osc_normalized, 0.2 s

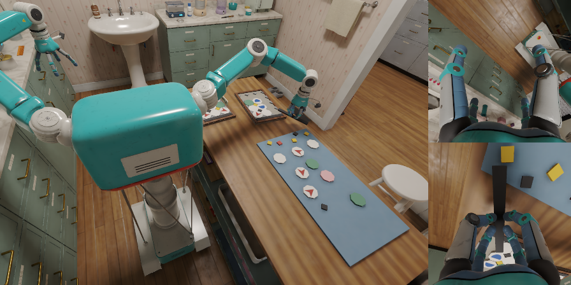R -6 -777 82, -1 0 -100, 34 94 0, 20, tips 0 -16 123, 18 0 124, 0 18 124, -18 0 124. L 499 282 274, 0 0 -100, 0 -100 0, 126, tips 0 73 123, 73 0 123, 0 -73 123, -73 0 123. Base. Camera -598 11 768, 60 -32 -74, -41 -91 6

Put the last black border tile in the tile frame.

[0.283, 0.048, 0.004, 0.009, -0.011, 0.194, 0.91, 0.000, 0.000, 0.000, 0.000, 0.000, 0.000, 0.000, 0.000, 0.000, 0.000, 0.000, 0.000, 0.000, 0.000, 0.000, 0.000, 0.000, 0.000, -1.00, 0.000, 0.000, 0.000, 0.000, 0.000, 0.000, 0.000, 0.000, 0.000, 0.000, 0.000, 0.000, 0.000, 0.000, 0.000]
